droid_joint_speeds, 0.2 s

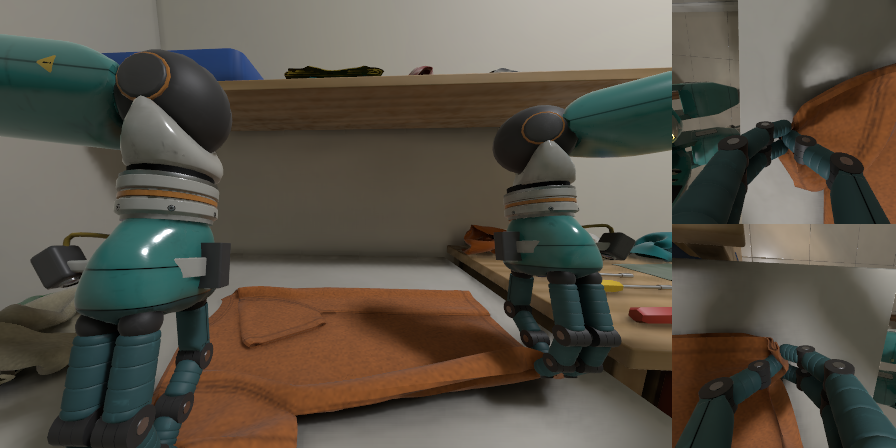R joints 93 74 -73 117 98 -86 -115, 396 -223 803, -25 -1 -97, -97 3 25, 0, tips 0 -10 144, 12 2 145, -12 2 146. L joints 99 61 -77 130 -83 83 89, 311 120 811, -26 0 -97, 97 -1 -26, 0, tips 0 8 145, 12 -1 147, -12 -2 146. Torso joints 391. Base. Head 0 9. Camera 189 0 976, 99 0 -15, 0 -100 0

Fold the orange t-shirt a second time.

[-0.02, 0.02, 0.01, 0.02, 0.04, 0.01, -0.01, 1.00, 0.000, 0.000, 0.000, 0.000, 0.000, 0.000, 0.000, 0.000, 0.000, -0.01, 0.00, 0.00, 0.04, 0.00, -0.01, 0.04, 1.00, 0.000, 0.000, 0.000, 0.000, 0.000, 0.000, 0.000, 0.000, 0.000, 0.000, 0.000, 0.000, 0.00, 0.00, 0.00]
